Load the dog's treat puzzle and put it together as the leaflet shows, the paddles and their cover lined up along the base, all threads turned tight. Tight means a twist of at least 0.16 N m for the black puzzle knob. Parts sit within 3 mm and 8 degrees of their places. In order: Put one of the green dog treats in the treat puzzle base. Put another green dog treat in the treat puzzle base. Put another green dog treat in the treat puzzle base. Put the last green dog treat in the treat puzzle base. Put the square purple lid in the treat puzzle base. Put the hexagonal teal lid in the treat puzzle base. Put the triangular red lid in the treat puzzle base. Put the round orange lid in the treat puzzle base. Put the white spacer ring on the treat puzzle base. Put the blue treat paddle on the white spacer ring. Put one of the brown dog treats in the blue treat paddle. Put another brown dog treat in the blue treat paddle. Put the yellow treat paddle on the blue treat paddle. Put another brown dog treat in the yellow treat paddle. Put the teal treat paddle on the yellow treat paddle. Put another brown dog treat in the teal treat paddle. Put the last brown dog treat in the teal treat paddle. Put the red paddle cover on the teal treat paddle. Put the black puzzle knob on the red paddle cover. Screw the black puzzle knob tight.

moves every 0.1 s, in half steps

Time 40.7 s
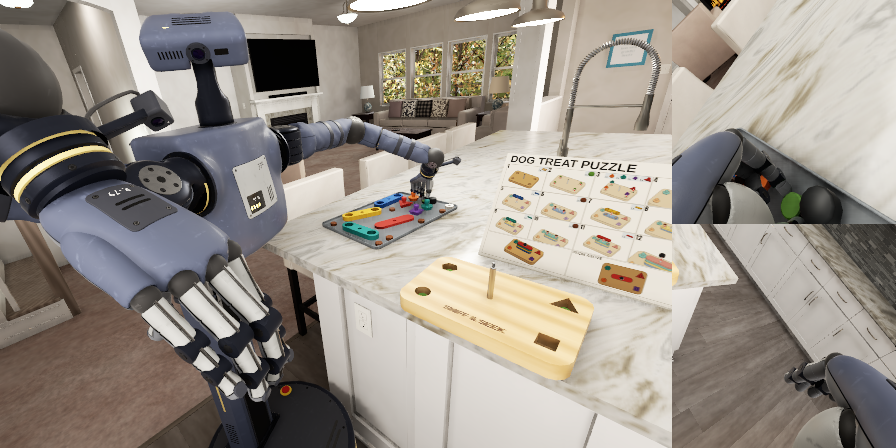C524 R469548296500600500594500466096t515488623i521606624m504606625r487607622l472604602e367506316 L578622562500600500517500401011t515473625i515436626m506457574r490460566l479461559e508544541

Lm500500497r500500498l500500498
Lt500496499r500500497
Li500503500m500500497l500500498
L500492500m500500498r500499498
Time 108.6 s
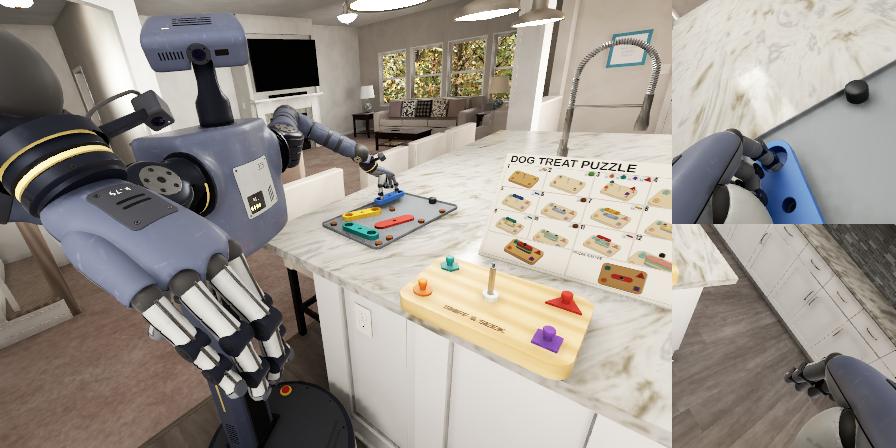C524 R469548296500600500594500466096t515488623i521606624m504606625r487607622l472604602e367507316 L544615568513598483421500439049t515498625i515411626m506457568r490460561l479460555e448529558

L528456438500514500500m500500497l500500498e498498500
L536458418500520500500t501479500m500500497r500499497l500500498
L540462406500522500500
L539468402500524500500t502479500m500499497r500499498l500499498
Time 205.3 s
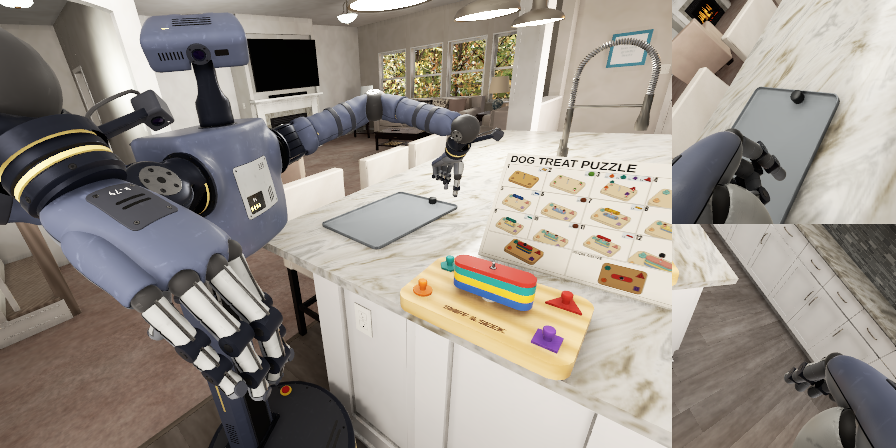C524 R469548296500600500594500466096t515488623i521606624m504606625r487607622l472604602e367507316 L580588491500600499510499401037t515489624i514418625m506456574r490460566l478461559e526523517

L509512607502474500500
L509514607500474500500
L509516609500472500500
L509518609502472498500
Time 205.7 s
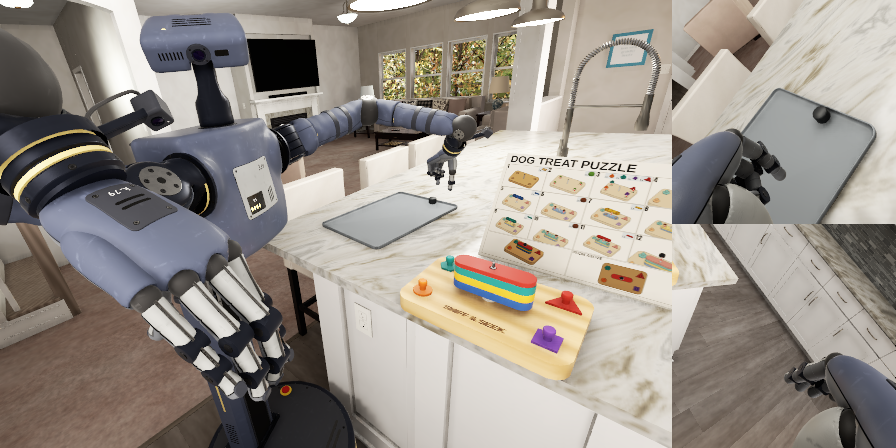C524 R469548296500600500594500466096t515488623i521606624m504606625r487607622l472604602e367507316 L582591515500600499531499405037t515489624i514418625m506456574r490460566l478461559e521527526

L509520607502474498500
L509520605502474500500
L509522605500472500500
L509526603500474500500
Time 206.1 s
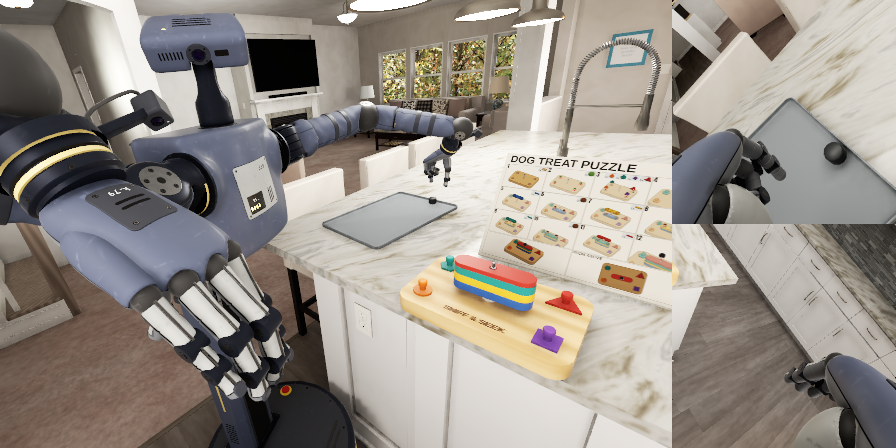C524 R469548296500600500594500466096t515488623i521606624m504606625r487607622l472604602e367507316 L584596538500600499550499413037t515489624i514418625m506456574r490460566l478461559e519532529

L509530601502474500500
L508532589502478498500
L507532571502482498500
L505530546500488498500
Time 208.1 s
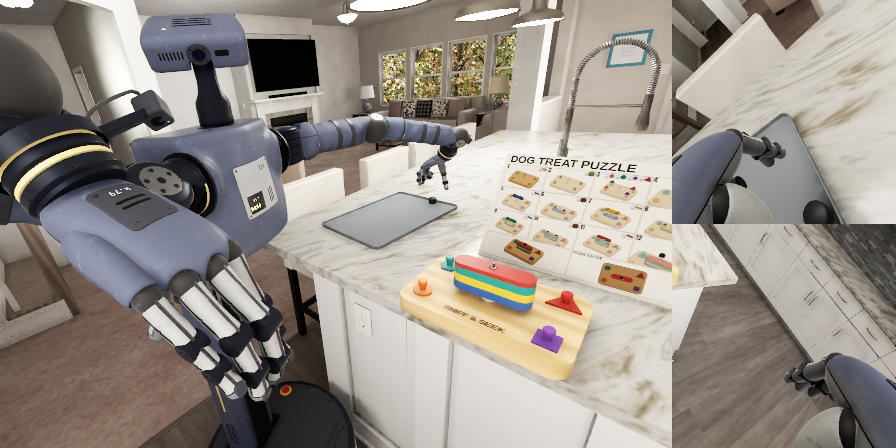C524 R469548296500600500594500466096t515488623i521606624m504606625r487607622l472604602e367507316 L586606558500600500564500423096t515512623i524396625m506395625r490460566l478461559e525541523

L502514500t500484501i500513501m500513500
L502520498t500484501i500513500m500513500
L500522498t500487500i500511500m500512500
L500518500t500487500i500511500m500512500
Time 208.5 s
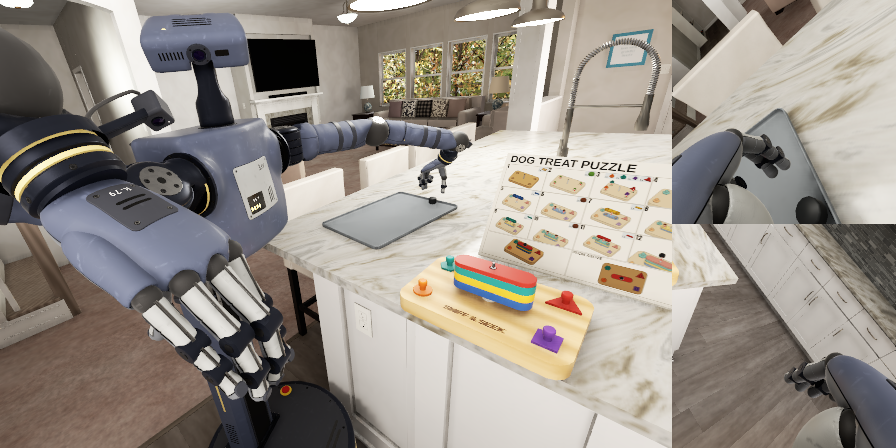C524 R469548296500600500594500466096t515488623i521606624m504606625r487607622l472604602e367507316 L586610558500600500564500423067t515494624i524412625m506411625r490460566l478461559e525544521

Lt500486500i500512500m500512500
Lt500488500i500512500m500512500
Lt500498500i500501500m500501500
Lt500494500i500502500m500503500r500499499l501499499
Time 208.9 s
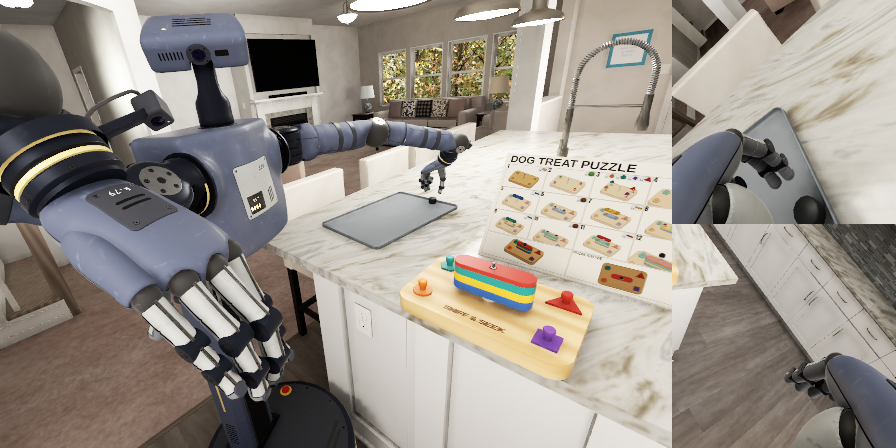C524 R469548296500600500594500466096t515488623i521606624m504606625r487607622l472604602e367507316 L586611558500600500564500423045t515482624i524422626m506422625r490460566l478461559e526544521

Lt500502500i500501500m500501500r500499500l501500500
Lt500496499i500505499m500505499r500500499
Lt500499500i500504500m500504500r500500501l500500501
Lt500495500i500501500m500501500
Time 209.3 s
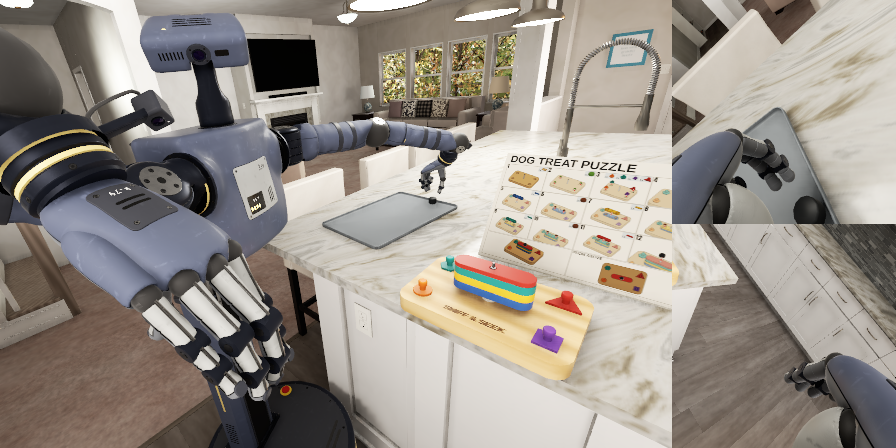C524 R469548296500600500594500466096t515488623i521606624m504606625r487607622l472604602e367507316 L586611558500600500564500423039t515480624i524426625m506426625r490460566l479461559e526544521

L498508500t500502501m500499501
L498520500t500501500i500501500m500500501e504506494
L498530500i500501500m500501500e507512490
L500534500e507518486
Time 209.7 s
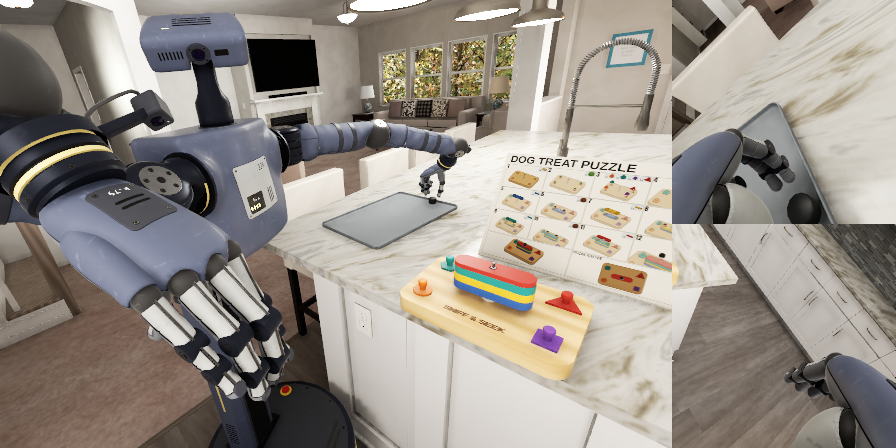C524 R469548296500600500594500466096t515488623i521606624m504606625r487607622l472604602e367507316 L586616558500600500564500423039t515480624i524426625m506426625r490460566l479461560e526546520

L500532500
L500526500t500499500i500501500m500501500
L500516500t500496500i500505500m500507500
Lm500504500
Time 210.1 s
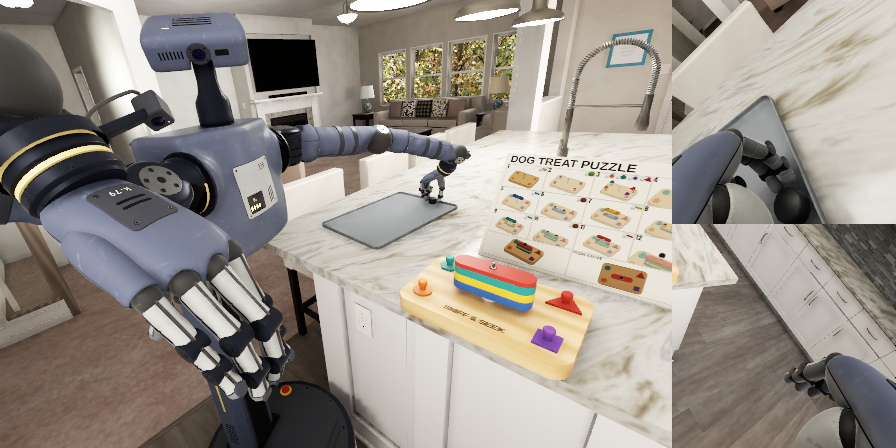C524 R469548296500600500594500466096t515488623i521606624m504606625r487607622l472604602e367507316 L586621558500600500564500423034t515478624i524429625m506430625r490460566l479461560e527550518

Lt500496500i500505500m500505500
L500500500t500496500i500505500m500505500
Li500505500
Lt500499500i500501500m500500499
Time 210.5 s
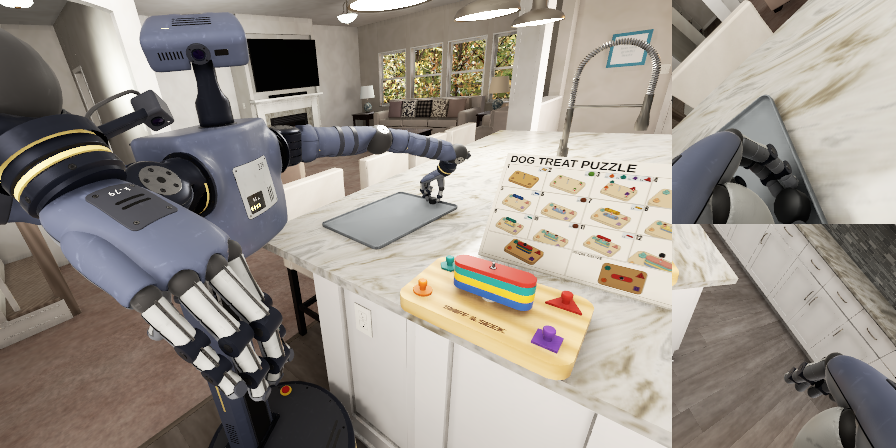C524 R469548296500600500594500466096t515488623i521606624m504606625r487607622l472604602e367507316 L586621558500600500564500423027t515476625i524434626m506433626r490460566l479461560e527550517

Lt500494499i500501500m500501499r500500499l500500499
L500492500t501488497i499503499m500504498r500500497l501500497
L500478500t501486496i499506498m500506498
L498458494r500500497
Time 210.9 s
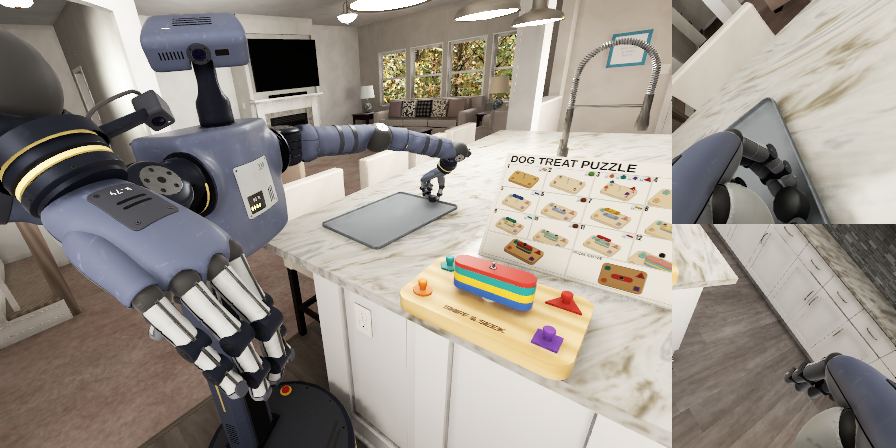C524 R469548296500600500594500466096t515488623i521606624m504606625r487607622l472604602e367507316 L586617558500600500564500423025t515473624i524433625m506433625r490460564l479461557e527548518

L497442484500502500500t501487497i499508498m500508498r500500497l501500497
L495434462500508500500
L494434433500512500500r500500497
L492438413500514500500r500499497l500500498
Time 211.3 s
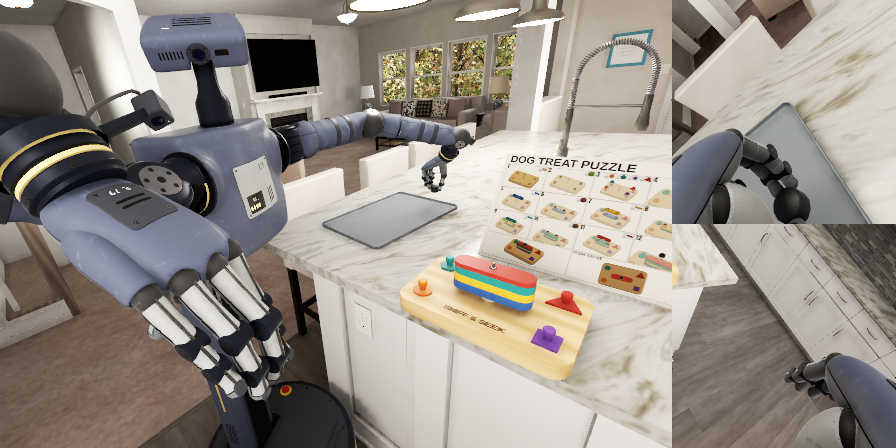C524 R468548296500600500594500466096t515488623i521606624m504606625r487607622l472604602e367507316 L585604548500600500559500419025t515474624i524434625m506434625r490460560l479461555e522538526

L493446401498516500500e487460513
L491456397498518500500e494464504
L491464393500520502500r500499498l500499498
L491468391500520502500
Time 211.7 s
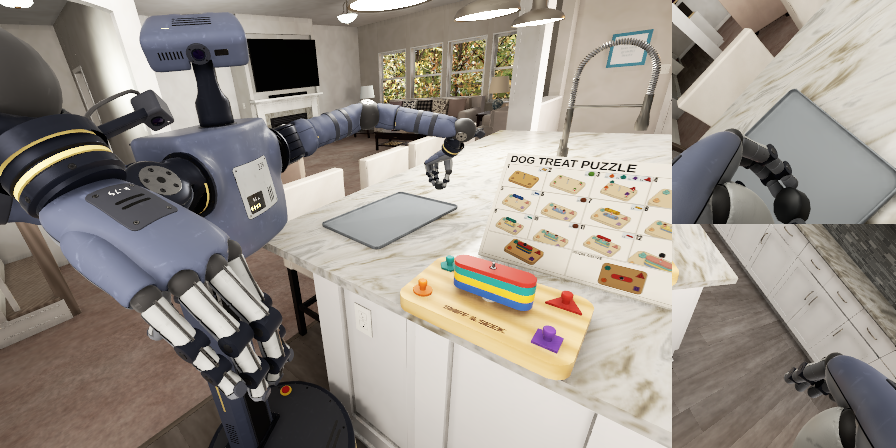C524 R468548296500600500594500466096t515488623i521606624m504606625r487607622l472604602e367507316 L583594525500600501546500411025t515474624i524434625m506434625r490459558l479460552e520530528

L491472389498520502500
L491474389498520502500r500499498l500499499
L491476389500520500500e522482463
L491480389500520500500e525478456
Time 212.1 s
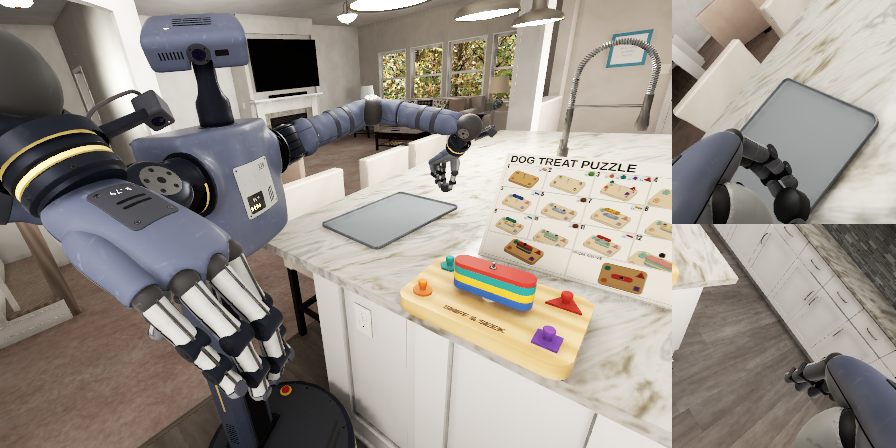C524 R469548296500600500594500466096t515488623i521606624m504606625r487607622l472604602e367507316 L581589501501600501533500405025t515474624i524434625m506434625r490458556l478459551e524527522

L489480389498520502500e525480452
L489482389498518502500e526484448
L491484389500520500500e526474436
L491486389500520500500e525468428
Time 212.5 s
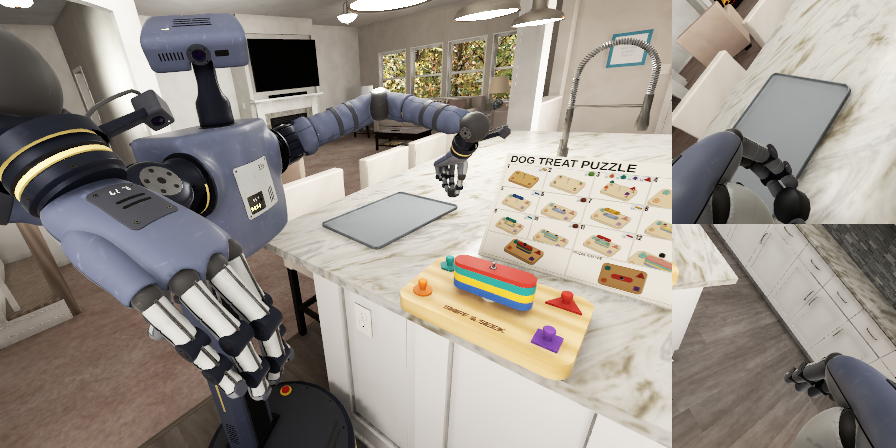C524 R469548296500600500594500466096t515488623i521606624m504606625r487607622l472604602e367507316 L578585477500600501518501402025t515474624i524434625m506434625r490458556l478459551e529522510

L492486387498520500500e523478427
L490488387498520500500e521484423
L489492389500520502500e514474415
L491492389500520500500e510476410
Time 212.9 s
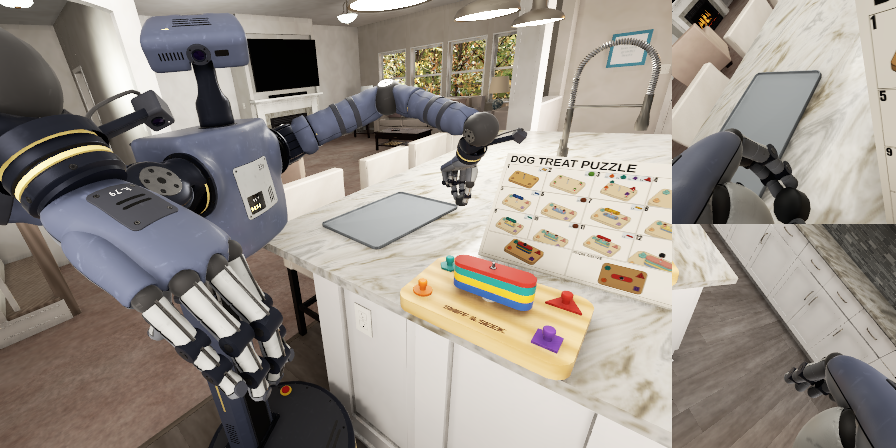C524 R469548296500600500594500466096t515488623i521606624m504606625r487607622l472604602e367507316 L576583452500600501503501400025t515474624i524434625m506434625r490458556l478459551e533517492

L492492387498520500500e510490412
L490494387498520500500e506498416
L489498389500520500500e502504410
L491500389500520500500e498510408
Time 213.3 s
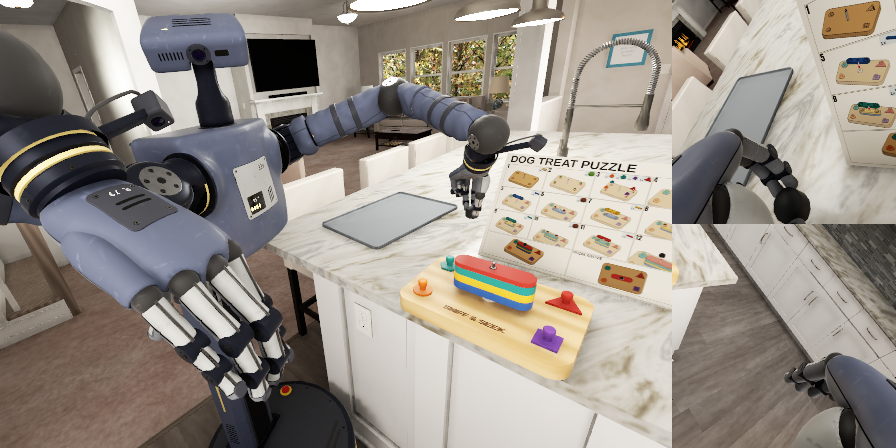C524 R469548296500600500594500466096t515488623i521606624m504606625r487607622l472604602e367507316 L574582427500600501488501401025t515474624i524434625m506434625r490458556l478459551e534516473

L492500387498520500500e492510407
L490504387498522500500e486512405
L489508389500522500500
L491514399500518498500
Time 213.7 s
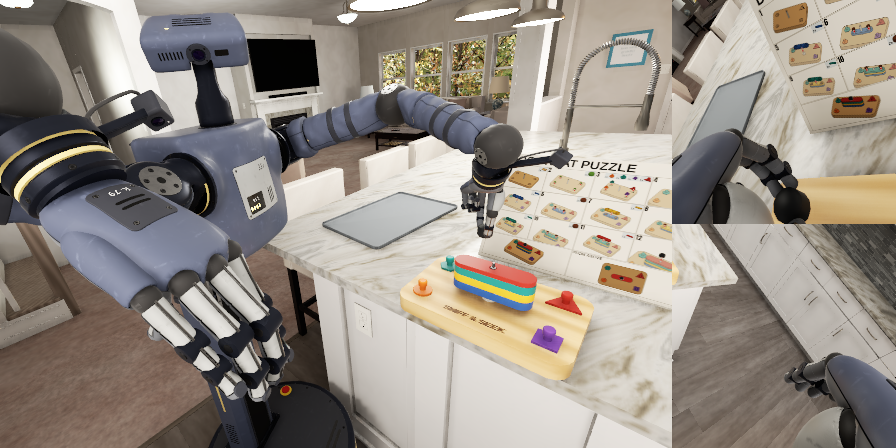C524 R469548296500600500594500466096t515488623i521606624m504606625r487607622l472604602e367507316 L571583403499600501473500404025t515474624i524434625m506434625r490458556l478459551e531519451

L494518411498516498500e481540425
L496522438498512500500e487544449
L498524464500506500500e492542469
L499518484500504498500
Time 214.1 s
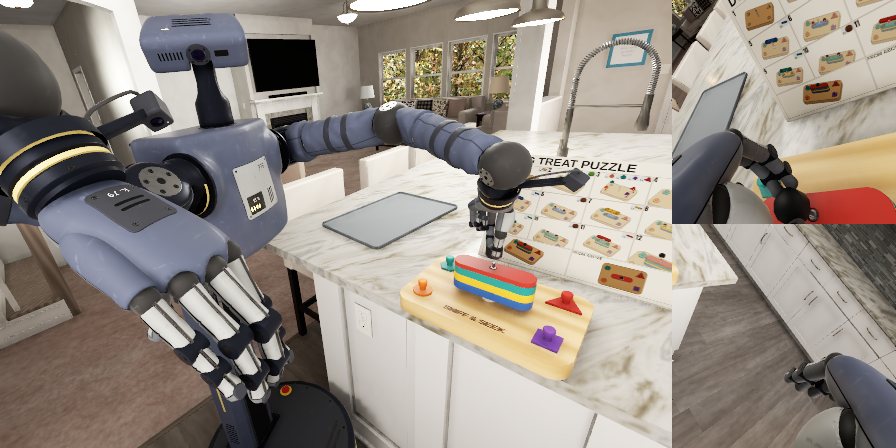C524 R469548295500600500594500466096t515488623i521606624m504606625r487607622l472604602e367507316 L570588391499600501466500406025t515474624i524434625m506434625r490458556l478459551e528528439

hold
hold
hold
L500508502
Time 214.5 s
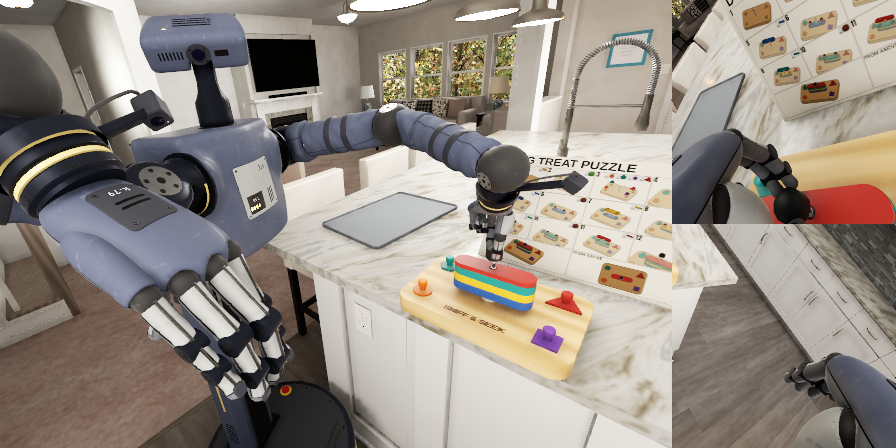C524 R468548296500600500594500466096t515488623i521606624m504606625r487607622l472604602e367507316 L570588391500600500465500406025t515474624i524434625m506434625r490458556l478459551e528529438

L500518502e506520504
L500522502e506524502
L502518500e502518500
L502512500e500510500
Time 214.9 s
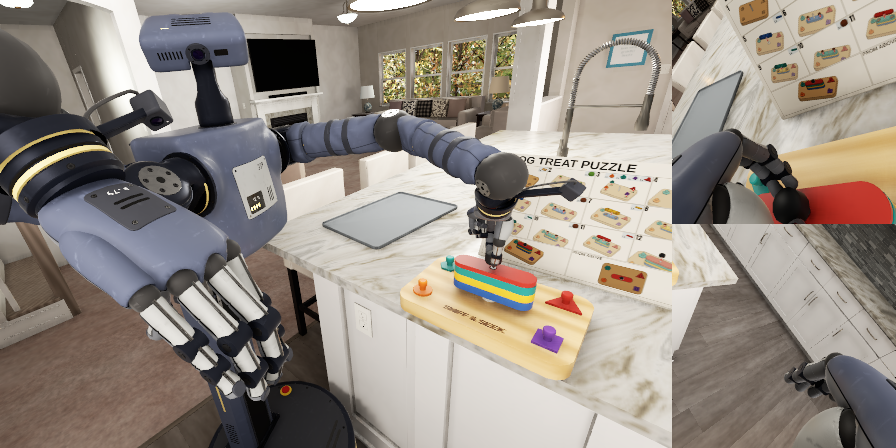C524 R468548296500600500594500466096t515488623i521606624m504606625r487607622l472604602e367507316 L570591391501600500465501406025t515474624i524435625m506434625r490458556l478459551e529532439

L500512500e502510498
hold
hold
L502502500
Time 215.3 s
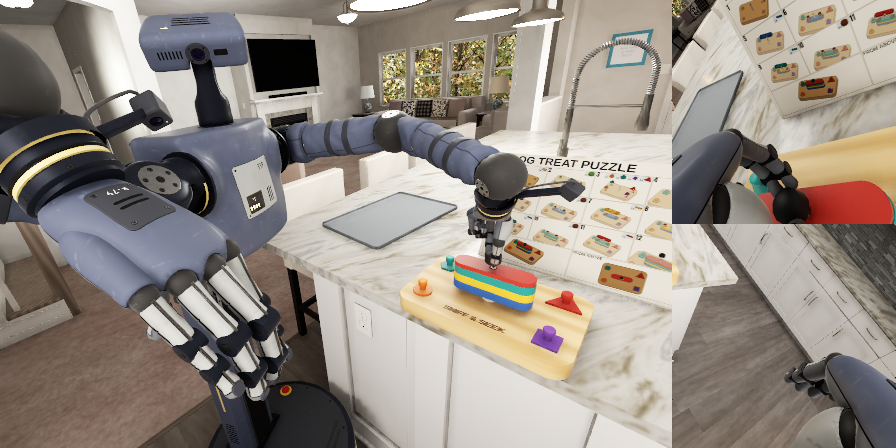C524 R468548296500600500594500466096t515488623i521606624m504606625r487607622l472604602e367507316 L570591391501600500465501406025t515474624i524435625m506434625r490458556l478459551e529533439

L502494500
L502488500e502504502
L502482500e502506502
L500486502e502502500
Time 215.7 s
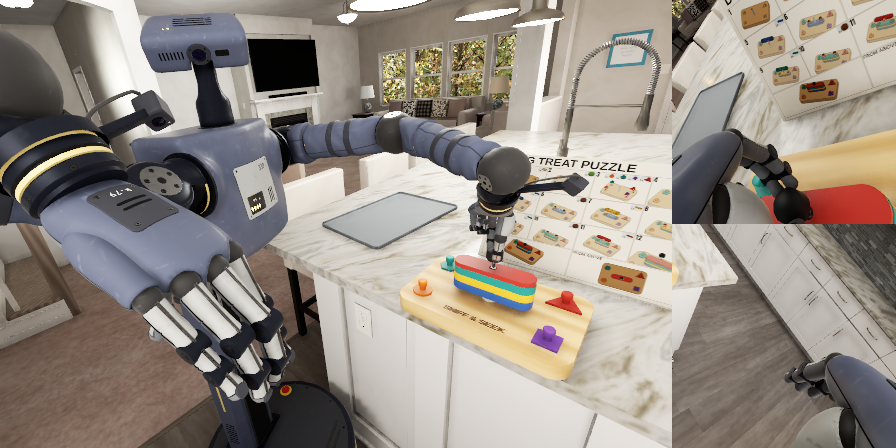C524 R469548296500600500594500466096t515488623i521606624m504606625r487607622l472604602e367507316 L571588391500600500465500406025t515474624i524435625m506434625r490458556l478459551e529534439

L498494502e500496500
hold
hold
L500508498
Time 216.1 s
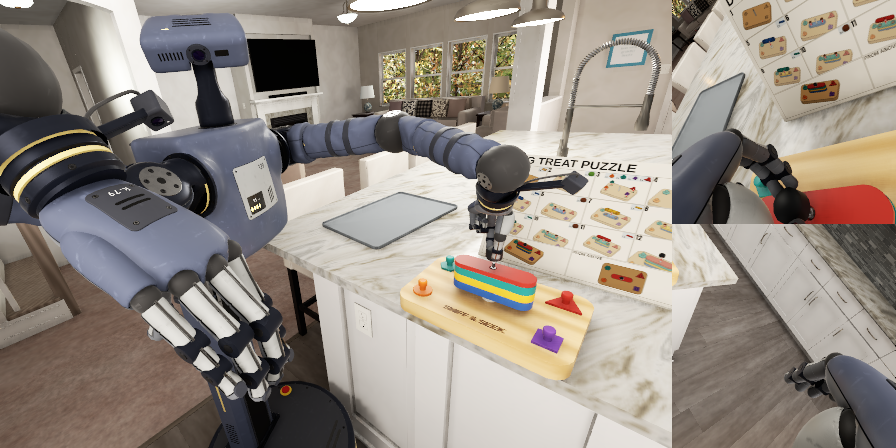C524 R469548296500600500594500466096t515488623i521606624m504606625r487607622l472604602e367507316 L570588391500600500465500406025t515474624i524435625m506434625r490458556l478459551e529533439

L498518498
L498520498
L500518500
hold
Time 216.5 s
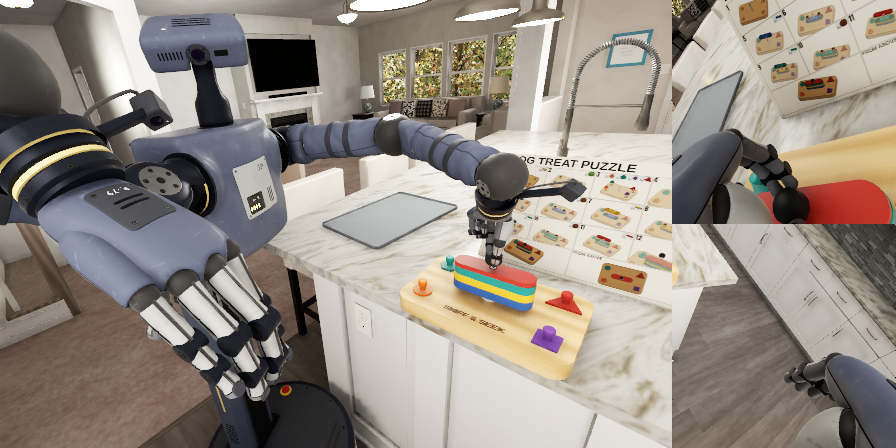C524 R468548296500600500594500466096t515488623i521606624m504606625r487607622l472604602e367507316 L570591390501600500465501406025t515474624i524435625m506434625r490458556l478459551e529535439

L500512500
L502512500
hold
L502510500
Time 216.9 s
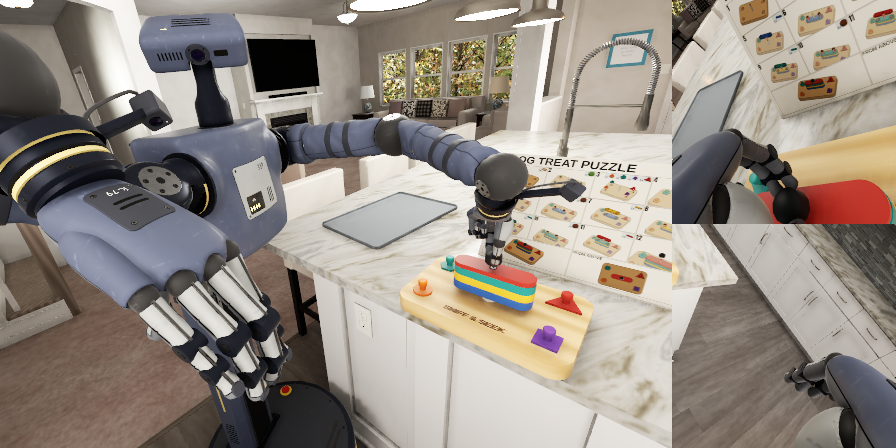C524 R468548296500600500594500466096t515488623i521606624m504606625r487607622l472604602e367507316 L570591390501600500465501406025t515474624i524435625m506434625r490458556l478459551e529535439

L502502500
L502494500
L502488500
L500482500
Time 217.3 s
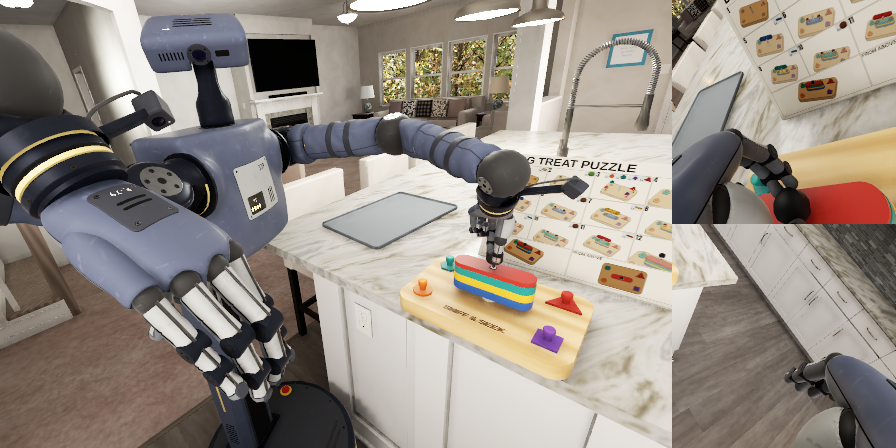C524 R469548296500600500594500466096t515488623i521606624m504606625r487607622l472604602e367507316 L571589390500600500465500406025t515474624i524435625m506434625r490458556l478459551e529534439

L498486502
hold
hold
hold
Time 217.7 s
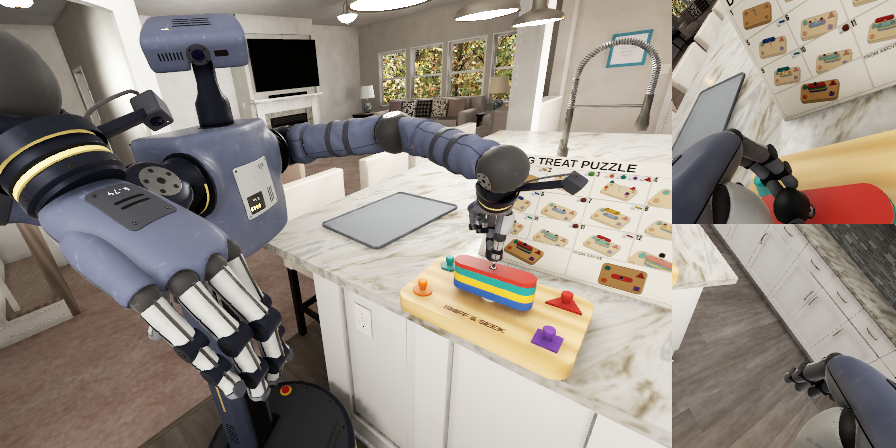C524 R469548296500600500594500466096t515488623i521606624m504606625r487607622l472604602e367507316 L570588390500600500465500406025t515474624i524435625m506434625r490458556l478459551e529533439

hold
hold
L500508502
L502516504t502486497r499499500l500499500
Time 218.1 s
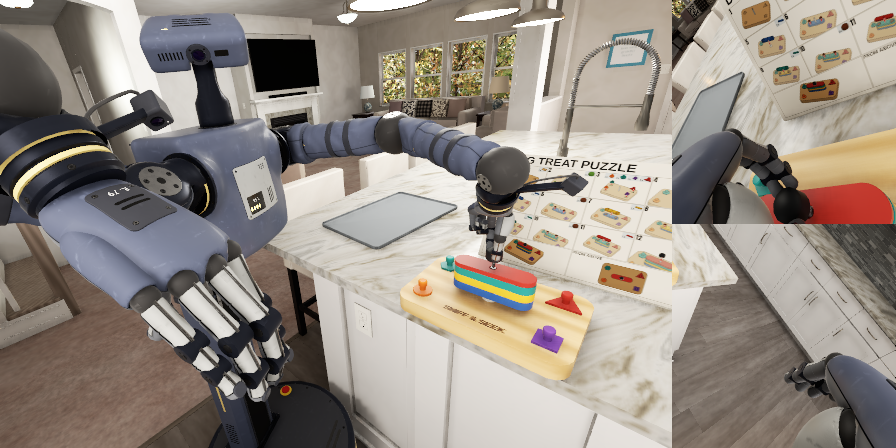C524 R468548296500600500594500466096t515488623i521606624m504606625r487607622l472604602e367507316 L570589391500600500465500406025t515474624i524435625m506434625r490458556l478459551e529534439

L504520504
L502520502
hold
hold
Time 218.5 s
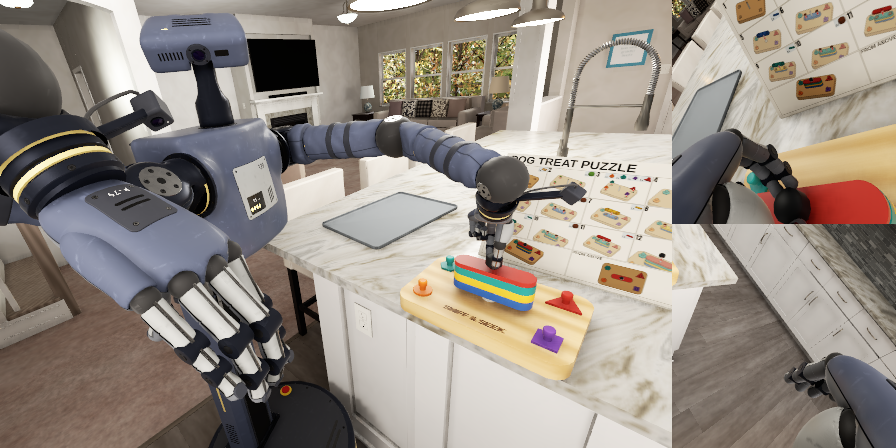C524 R468548295500600500594500466096t515488623i521606624m504606625r487607622l472604602e367507316 L571592391500600500465500406025t516475624i524435625m506434625r489457556l478458551e529536439

L500500502
hold
L500500502500504500500
L500500502500526500500t501484496
L500500502500552500500e519480545
L502500502500576500500
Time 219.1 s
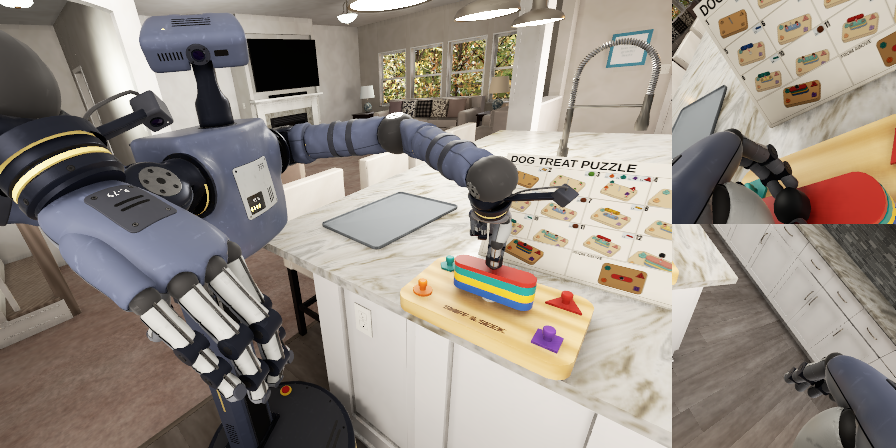C524 R469548295500600500594500466096t515488623i521606624m504606625r487607622l472604602e367507316 L571592391500600500447500415025t516474624i524435625m506434625r489457556l478458551e531534444

L502500502500594500500e525470582
L500500502500600500500
L500500502500600502500e516476593
L502500502500602502500
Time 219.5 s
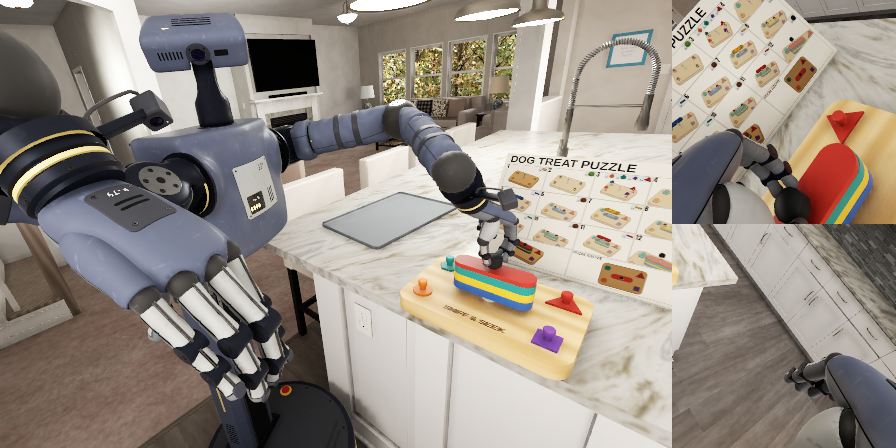C524 R468548296500600500594500466096t515488623i521606624m504606625r487607622l472604602e367507316 L571592391500600500404500471025t517474624i524434625m506434625r489457556l478458551e536528462

L500500504500602500500
L500500504498602500500t499485496e504500590
L500502502498600500500
L500500502498594500500
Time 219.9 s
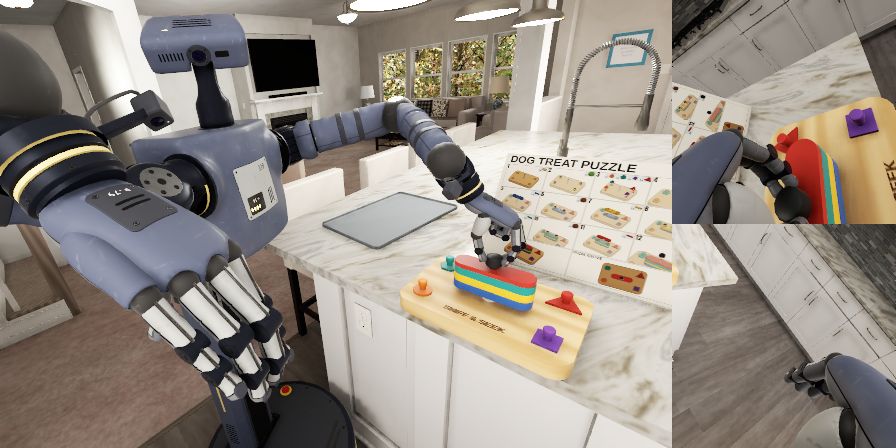C524 R469548296500600500594500466096t515488623i521606624m504606625r487607622l472604602e367507316 L570592391500600500411500545025t517474624i524434625m506434625r489457556l478458551e537528481

L502500504500586502500e497506548
L502500502500580500500t498487496
L502500502498574500500
L502500504498572502500t498486496i499508498m499508497
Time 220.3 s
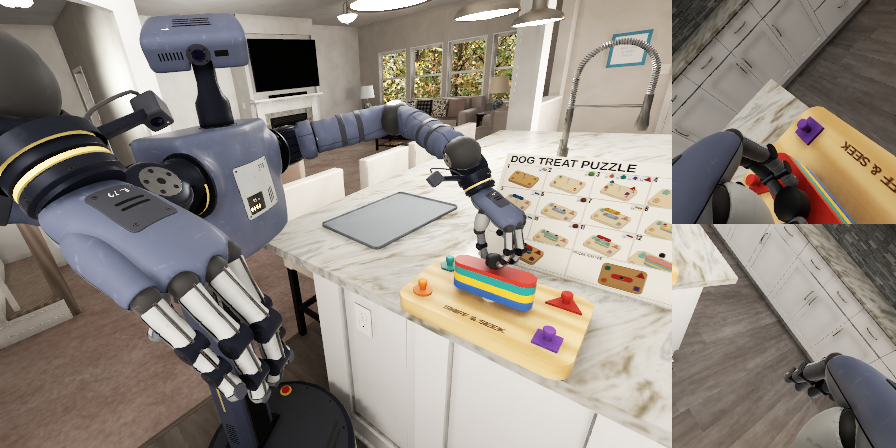C524 R468548295500600500594500466096t515488623i521606624m504606625r487607622l472604602e367507316 L570592391500600501452500588025t516473624i524433625m506433625r489457556l478458551e537532488

L502500502500576500500t499485496i499509498m499509497e504558498
Re502498500 L502500502500578500500e505582480
L504500502500578502500t499490498i499506499m500506498
L504500502500574502500t500498500i500501500m500501500
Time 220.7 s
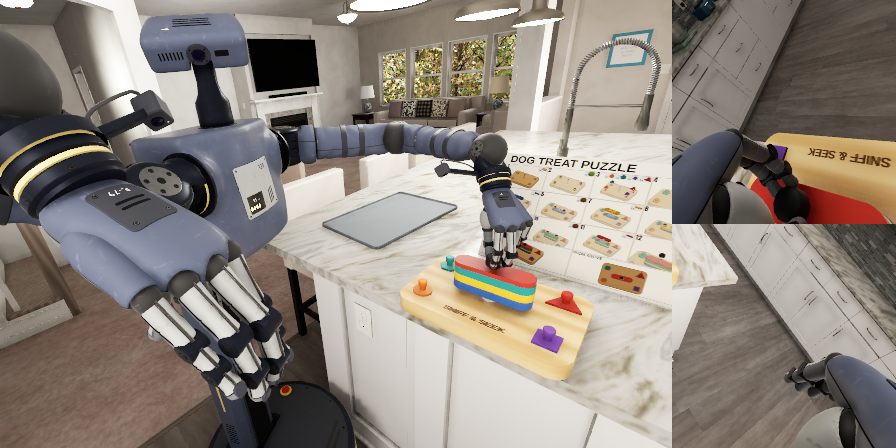C524 R469548296500600500594500466096t515488623i521606624m504606625r487607622l472604602e367507316 L570592391500600500507499600024t516473624i524433626m505433625r489457556l478458551e538545484

L502500502498552502500t500501500i500499500m500499500
L502500502500500502500t500502500i500498500m500497500
L502502502502454500500t499503500i500496500m500496500
L500500504500430500500t499504500m500496500
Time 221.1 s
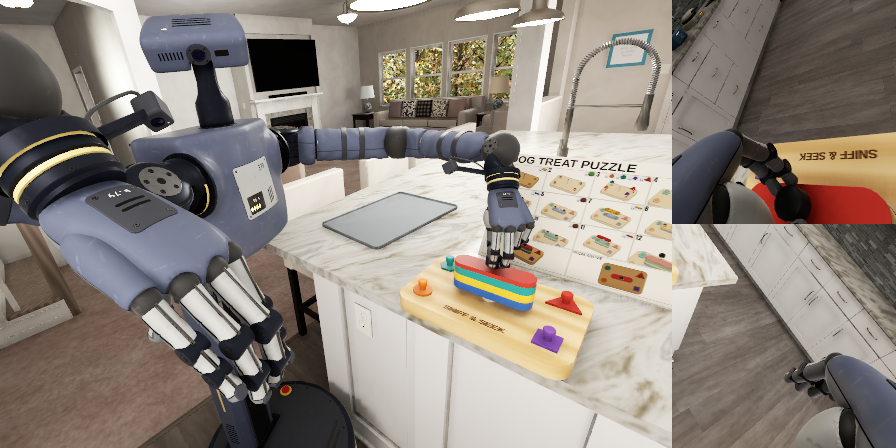C524 R469548295500600500594500466096t515488623i521606624m504606625r487607622l472604602e367507316 L571593391500600501513499599030t517476624i524430626m505430625r489457556l478458551e538547483

L498498502498424500500t499502500i500497500
L498498498498422500500
L498500498500422500500i499499499
L500500498500422500500t500501500r500500503l500500502
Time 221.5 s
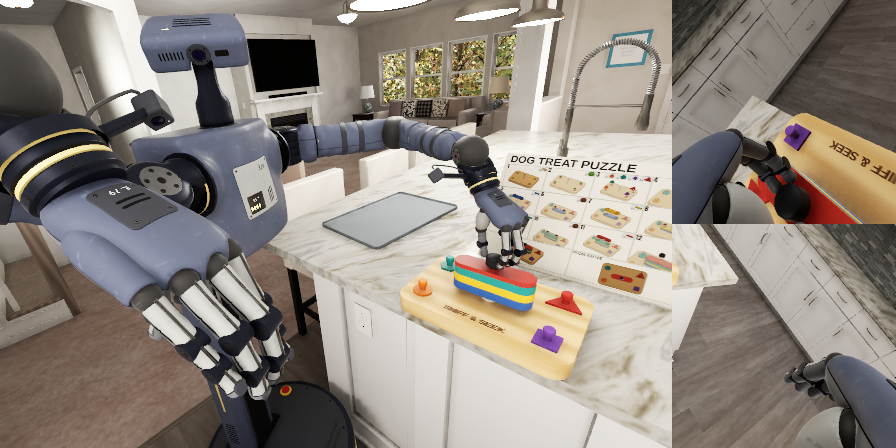C524 R469548296500600500594500466096t515488623i521606624m504606625r487607622l472604602e367507316 L571593391500600500457500590035t516478624i524427626m505428626r489457556l478458551e538540490

L500500498500418500500m501500500r500502506l501502505
L500498498500414500500t499501500r500501504l501504505
L500500500500408500500r500502505l501502505
L500500498500404500500r500501504l500500503
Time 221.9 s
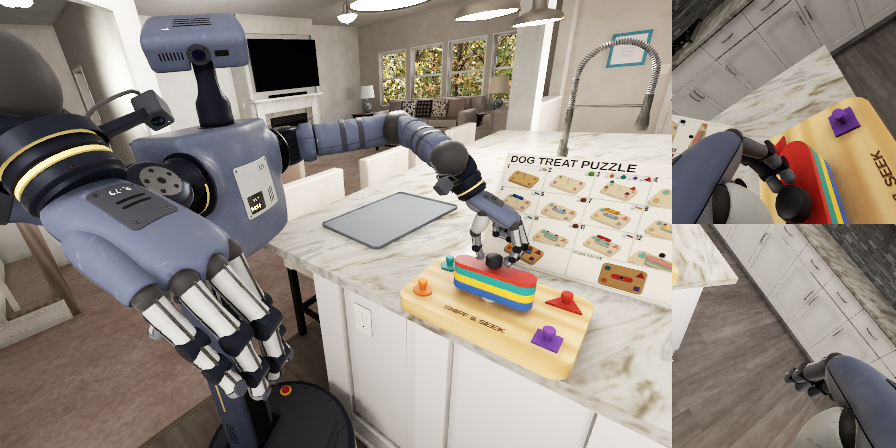C524 R469548296500600500594500466096t515488623i521606624m504606625r487607622l472604602e367507316 L571593391500600500412500547036t515478624i523427625m506428626r490459561l478461556e538537483

L500500498500400500500r501502503l500499503
L500500498502398500500r500500502
L500500500502400500500r500500502l501500501e492504405
L500500500502400502500l501501501
